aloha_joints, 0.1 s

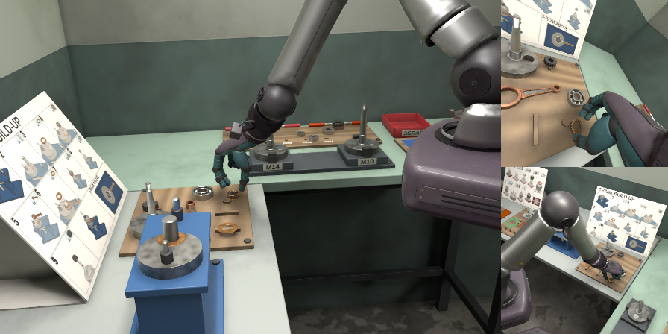R joints 14 47 24 114 47 -25 -50, 546 52 36, 0 0 -100, 100 -7 0, 33, tips 15 23 124, 24 71 125, 6 71 125, -10 40 66, -21 39 60. Torso joints 710. Base. Camera -17 837 491, 50 -77 -40, -84 -53 -4
[0.237, 0.819, 0.423, 1.995, 0.829, -0.443, -0.866, 0.34, 0.015, 0.023, 0.124, 0.024, 0.071, 0.125, 0.006, 0.071, 0.125, -0.010, 0.040, 0.066, -0.021, 0.039, 0.060, 0.710, 0.000, 0.000, 0.000]

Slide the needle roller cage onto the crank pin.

[0.240, 0.858, 0.429, 1.983, 0.796, -0.469, -0.847, 0.34, 0.015, 0.023, 0.124, 0.024, 0.071, 0.125, 0.006, 0.071, 0.125, -0.010, 0.041, 0.067, -0.021, 0.039, 0.060, 0.710, 0.000, 0.000, 0.000]
